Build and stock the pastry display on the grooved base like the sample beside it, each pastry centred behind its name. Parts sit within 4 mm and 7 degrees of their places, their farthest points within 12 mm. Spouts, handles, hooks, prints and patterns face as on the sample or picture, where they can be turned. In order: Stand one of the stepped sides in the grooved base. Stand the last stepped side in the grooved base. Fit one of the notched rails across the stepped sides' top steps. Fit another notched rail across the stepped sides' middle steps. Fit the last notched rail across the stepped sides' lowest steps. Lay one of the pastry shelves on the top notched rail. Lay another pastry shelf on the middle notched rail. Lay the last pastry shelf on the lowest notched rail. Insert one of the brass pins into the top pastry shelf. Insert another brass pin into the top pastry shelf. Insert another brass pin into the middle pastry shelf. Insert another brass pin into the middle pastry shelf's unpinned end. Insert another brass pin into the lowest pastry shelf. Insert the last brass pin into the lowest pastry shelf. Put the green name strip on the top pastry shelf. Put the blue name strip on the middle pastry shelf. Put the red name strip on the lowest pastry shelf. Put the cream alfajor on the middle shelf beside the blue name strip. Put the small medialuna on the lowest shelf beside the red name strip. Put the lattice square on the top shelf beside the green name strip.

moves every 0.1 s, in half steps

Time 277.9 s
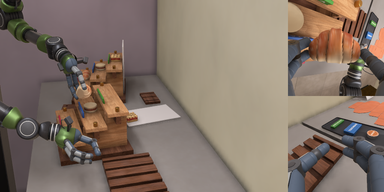C522 R459653509578526442440500420021t500480645i512518647m488519647e340584539 L440627584545577455534438429082t500549645i512451646m488450646e348572677

L481512506513494478500
L485510504513496482500
L487506500515496483500
L485508499517496484500
L480510499523494485500
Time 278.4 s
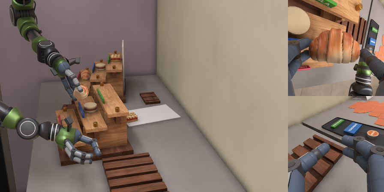C522 R459653509578526442440500420021t500480645i512518647m488519647e340584539 L437629585557574465528442423082t500549645i512451646m488450646e360571689

L477516498528494485500
L471520495536496486500
L465524494542496487500
L460528496546496489500
L458532500547496490500
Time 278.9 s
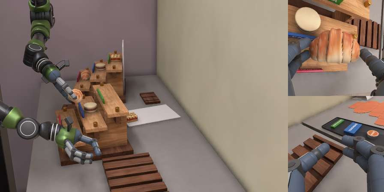C522 R460653509577526442440500420021t500480645i512518647m488519647e340584539 L431634585565575487526462411081t500549645i512451646m488450646e382575691

L459534507547496490500t500497501i500504501m500504501
L463538513546494491500
L466542519545494491500
L472546522544492488500
L478552527542492487500
